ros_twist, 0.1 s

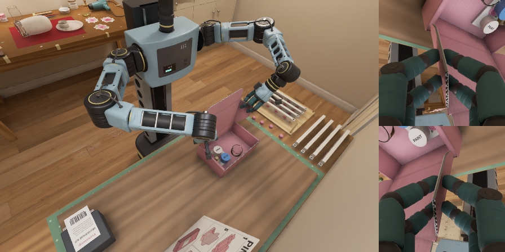R 472 -130 194, -28 42 -86, -55 -81 -22, 0, tips 19 -8 129, 19 6 130, -19 5 130, -19 -8 131. L 472 134 195, -29 -42 -86, 54 -81 21, 0, tips 19 5 130, 19 -8 131, -19 -5 130, -19 8 131. Base. Camera 741 -487 782, -45 45 -77, 65 76 6

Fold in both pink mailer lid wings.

right_twist: {linear: {x: 0.012, y: 0.046, z: 0.000}, angular: {x: 0.02, y: -0.01, z: 1.23}}
right_gripper: {position: 0.000}
right_thumb: {thumb_x: 0.000, thumb_y: 0.000, thumb_z: 0.000}
right_index: {index_x: 0.000, index_y: 0.000, index_z: 0.000}
right_middle: {middle_x: 0.000, middle_y: 0.000, middle_z: 0.000}
right_ring: {ring_x: 0.000, ring_y: 0.000, ring_z: 0.000}
left_twist: {linear: {x: 0.009, y: -0.043, z: 0.000}, angular: {x: -0.04, y: 0.01, z: -1.19}}
left_gripper: {position: 0.000}
left_thumb: {thumb_x: 0.000, thumb_y: 0.000, thumb_z: 0.000}
left_index: {index_x: 0.000, index_y: 0.000, index_z: 0.000}
left_middle: {middle_x: 0.000, middle_y: 0.000, middle_z: 0.000}
left_ring: {ring_x: 0.000, ring_y: 0.000, ring_z: 0.000}
cmd_vel: {linear: {x: 0.000, y: 0.000}, angular: {z: 0.00}}
